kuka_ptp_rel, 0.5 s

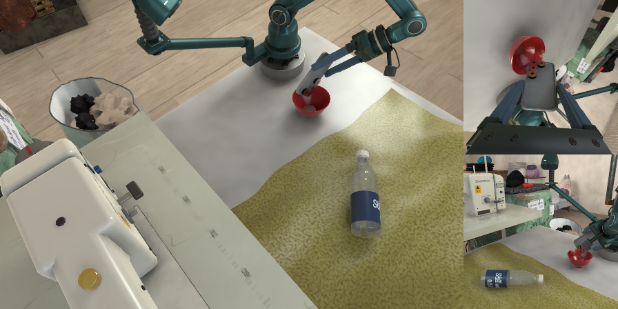R joints -23 40 89 -19 102 -135, 195 -38 794, -56 -58 -59, -4 -69 72, 69. Camera 615 -615 1442, -48 28 -83, 62 78 -9

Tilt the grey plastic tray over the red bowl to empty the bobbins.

PTP_REL {A1 -1.85, A2 7.56, A3 -4.18, A4 -3.04, A5 4.22, A6 -10.95}
GRIP(59.4)
